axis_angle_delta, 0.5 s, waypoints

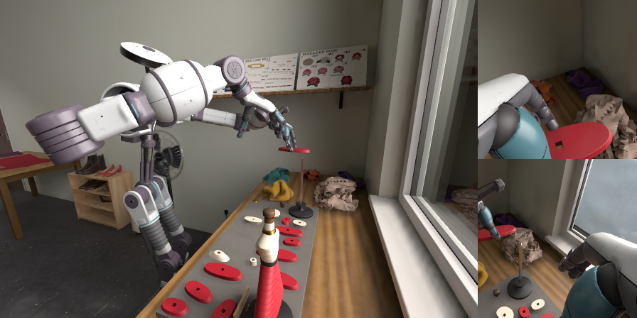R 598 -301 1269, -10 33 -94, 97 26 -1, 119, tips 21 -14 152, 30 130 154, 6 130 155. L 755 46 1143, 37 -14 -92, -36 -93 0, 31, tips 22 -23 153, 21 -94 154, 9 -55 79. Base. Camera 639 -1113 1378, -14 96 -25, 99 14 -4

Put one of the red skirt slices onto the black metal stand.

right position: 0.0 0.0 0.0; rotation: 0.88 -0.46 -0.14 0.1; thumb: 0.0 0.0 0.0
left position: 3.3 -10.1 -0.1; rotation: 0.01 0.04 1.00 7.3; gripper: 1.6; thumb: 0.1 -1.8 -0.3; index: 0.2 1.7 -0.3; middle: 0.0 0.0 0.0
base: 0.0 0.0 0.0
